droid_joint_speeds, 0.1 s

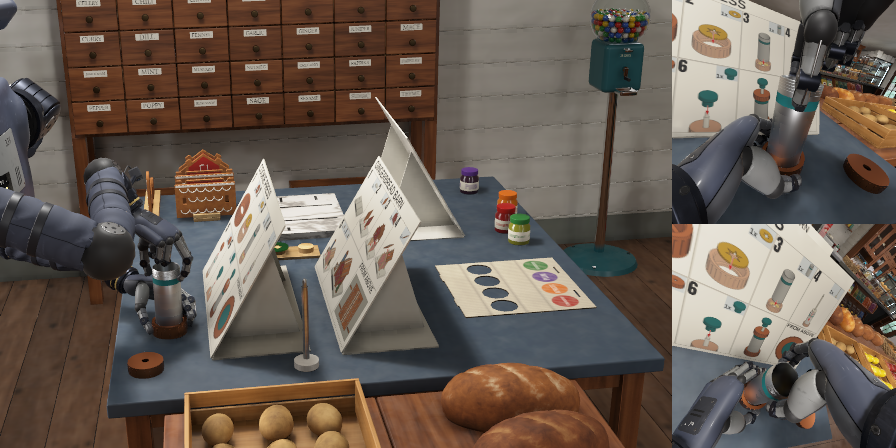R joints 68 -4 -93 111 34 -113 111, 370 111 953, 1 0 -100, 99 -10 1, 56, tips 16 11 125, 25 82 126, 6 82 126, -10 42 56, -22 42 51. L joints -37 9 -7 122 45 -17 10, 366 105 843, 41 -71 -58, -91 -33 -24, 66, tips 16 -13 124, 21 -98 126, 3 -90 126, -13 -86 121, -26 -83 109. Torso joints 742. Camera 958 -1598 1731, -13 92 -36, 99 14 -1

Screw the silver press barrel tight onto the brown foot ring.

[0.36, 0.60, -0.22, 0.40, 0.07, 1.53, -1.44, 0.32, 0.000, 0.000, 0.000, 0.000, 0.000, 0.000, 0.000, 0.000, 0.000, 0.000, -0.001, 0.017, 0.005, -0.015, 0.007, 0.00, 0.04, -0.01, -0.02, 0.04, 0.04, 0.00, 0.47, 0.000, 0.000, 0.000, 0.000, 0.000, 0.000, 0.000, 0.000, 0.000, 0.000, 0.000, 0.000, 0.000, 0.000, 0.000, 0.006]
